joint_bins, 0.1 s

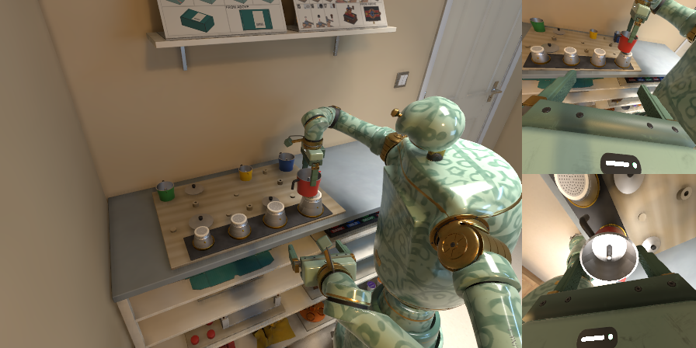R joints 103 56 -73 128 -124 131 -167, 382 -226 1047, 1 0 -100, 22 -97 0, 93. L joints 36 78 -22 128 -57 55 -69, 399 180 1090, 16 -94 -32, -98 -17 2, 110. Torso joints 279. Base. Camera 500 712 1637, 5 -84 -53, -100 -7 0

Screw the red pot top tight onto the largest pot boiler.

128 128 128 128 128 128 128 191 129 127 128 127 127 129 128 255 128 123 127 127
